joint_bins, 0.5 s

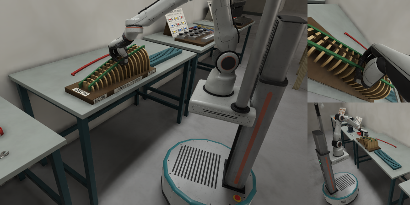R joints -17 13 113 -70 46 60, 645 55 922, 0 -26 -97, 95 -30 8, 0, tips 24 51 154, 26 80 157, 9 64 89, -15 61 79, -31 60 72. Torso joints 450. Base. Camera 56 1118 1381, 28 -81 -51, -93 -35 6

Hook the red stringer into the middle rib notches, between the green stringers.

128 128 128 128 128 128 15 128 125 128 127 134 128 128 128 136 129 125 133 127 126 133 128 128 128 128
